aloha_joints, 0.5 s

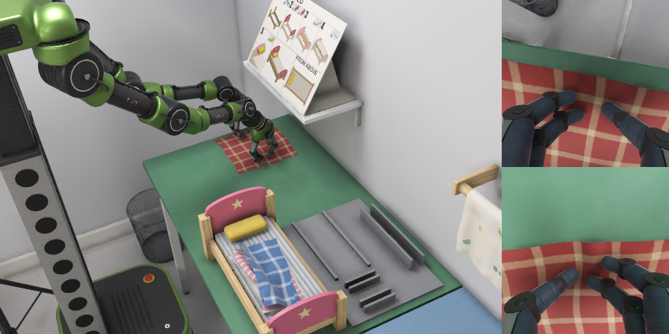R joints -25 38 33 -25 -37 -141, 669 22 9, -1 0 -100, -100 -2 1, 17, tips 0 -17 146, 12 27 146, -12 7 147. L joints -3 24 58 -7 -42 -168, 666 201 9, -1 0 -100, 100 9 -1, 24, tips 0 27 145, 12 -19 146, -12 -9 147. Torso joints 678. Base. Camera 30 -1582 1292, 27 75 -61, 91 -40 -8
[-0.050, 0.412, 1.006, -0.129, -0.740, -2.937, 0.19, 0.000, 0.027, 0.145, 0.012, -0.019, 0.146, -0.012, -0.009, 0.147, -0.435, 0.662, 0.582, -0.438, -0.647, -2.454, 0.13, 0.000, -0.017, 0.146, 0.012, 0.027, 0.146, -0.012, 0.007, 0.147, 0.678, 0.000, 0.000, 0.000]

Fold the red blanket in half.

[-0.050, 0.415, 0.992, -0.129, -0.736, -2.936, 0.00, 0.000, 0.001, 0.136, 0.012, 0.001, 0.140, -0.012, 0.011, 0.138, -0.435, 0.664, 0.568, -0.435, -0.646, -2.454, 0.00, 0.000, -0.008, 0.145, 0.012, 0.027, 0.146, -0.012, 0.006, 0.147, 0.678, 0.000, 0.000, 0.000]
